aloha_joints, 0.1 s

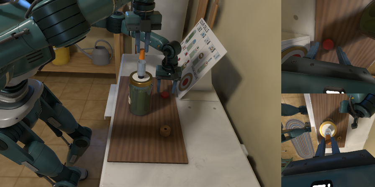R joints 117 8 -98 72 -64 95 141, 482 4 303, 1 0 -100, 98 20 1, 19. L joints 82 11 -92 48 -93 82 -55, 602 104 48, 0 1 -100, -100 5 0, 59. Torso joints 417. Base. Camera 483 -623 608, 0 78 -63, 100 3 4
[1.434, 0.192, -1.613, 0.843, -1.629, 1.437, -0.963, 0.53, 2.034, 0.139, -1.708, 1.249, -1.122, 1.653, 2.469, 0.17, 0.417, 0.000, 0.000, 0.000]

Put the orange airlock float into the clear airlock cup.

[1.434, 0.192, -1.612, 0.842, -1.629, 1.438, -0.964, 0.53, 2.020, 0.147, -1.717, 1.273, -1.132, 1.632, 2.480, 0.00, 0.417, 0.000, 0.000, 0.000]
